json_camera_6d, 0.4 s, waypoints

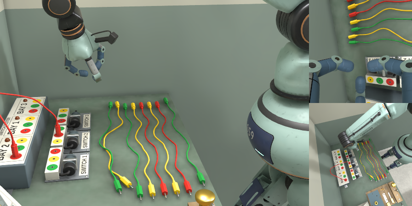R -171 -80 967, 19 64 75, -49 72 -49, 26, tips 0 -21 132, 18 10 132, -18 10 133. Base. Camera 483, 0 -91 -42
{"arm": {"position": [-0.171, -0.080, 0.967], "rotation": [0.849, 0.279, -0.448, -0.494, 0.720, -0.487], "gripper": 0.026, "thumb": [0.000, -0.021, 0.132], "index": [0.018, 0.010, 0.132], "middle": [-0.018, 0.010, 0.133]}, "base": [0.000, 0.000, 0.000]}

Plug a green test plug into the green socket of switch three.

{"arm": {"position": [-0.141, -0.018, 1.115], "rotation": [0.806, 0.248, -0.537, -0.502, 0.767, -0.400], "gripper": 0.026, "thumb": [0.000, -0.021, 0.132], "index": [0.019, 0.010, 0.132], "middle": [-0.018, 0.010, 0.133]}, "base": [0.000, 0.000, 0.000]}
